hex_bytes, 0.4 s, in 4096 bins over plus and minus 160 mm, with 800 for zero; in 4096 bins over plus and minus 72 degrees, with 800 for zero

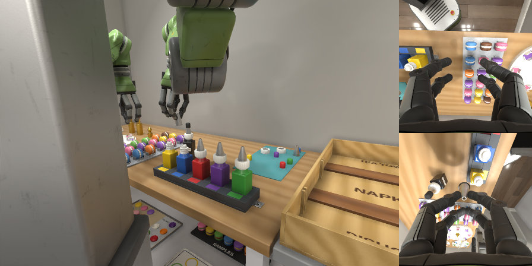R -93 109 691, -14 98 10, -53 1 -85, 10, tips 19 -15 146, 18 11 146, -18 5 146, -18 -6 146. L -273 125 742, 0 100 0, -77 0 64, 52, tips 19 34 146, 18 -34 146, -18 -34 146, -18 34 146. Base. Camera 1170, -1 25 97, 100 4 0

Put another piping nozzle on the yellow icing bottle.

7B69A498E7CC8036FDFFF80080080080080080080080080080080080080080080080080080093A800800800800800800800800800800800800800800800
